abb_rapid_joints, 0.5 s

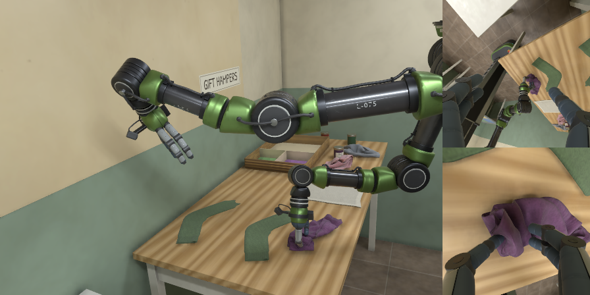R joints -27 13 86 20 -91 111, 496 -16 817, 4 -33 -94, 12 -94 33, 37, tips 0 -27 146, 12 26 147, -12 26 146. L joints 16 75 39 38 -109 150, 716 330 1217, -42 -21 -88, 76 -62 -21, 100, tips 0 59 145, 12 -58 147, -12 -58 147. Torso joints 653. Base. Camera 163 1040 1500, 49 -82 -29, -87 -49 -8
T_ROB_R: MoveAbsJ [-27.0,12.6,86.3,19.5,-91.4,111.3], vmax, fine, tool0;
T_ROB_R: g_MoveTo 36.6;
T_ROB_R: Set_thumb [0.0,-27.4,145.7];
T_ROB_R: Set_index [11.5,26.3,146.9];
T_ROB_R: Set_middle [-11.5,26.2,146.4];
T_ROB_L: MoveAbsJ [16.5,74.5,38.8,37.9,-108.7,149.9], vmax, fine, tool0;
T_ROB_L: g_MoveTo 99.6;
T_ROB_L: Set_thumb [0.0,58.8,145.4];
T_ROB_L: Set_index [11.5,-57.8,146.7];
T_ROB_L: Set_middle [-11.5,-58.1,146.8];
Set_torso [652.5];
Set_base [0.0,0.0,0.0];

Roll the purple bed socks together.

T_ROB_R: MoveAbsJ [-26.1,12.3,88.6,19.7,-93.5,111.1], vmax, fine, tool0;
T_ROB_R: g_MoveTo 36.7;
T_ROB_R: Set_thumb [0.0,-27.3,145.8];
T_ROB_R: Set_index [11.5,27.4,146.7];
T_ROB_R: Set_middle [-11.5,27.2,146.8];
T_ROB_L: g_MoveTo 100.2;
T_ROB_L: Set_thumb [0.0,59.2,145.2];
T_ROB_L: Set_index [11.5,-57.6,146.6];
T_ROB_L: Set_middle [-11.5,-58.5,146.8];
Set_base [0.0,0.1,0.0];
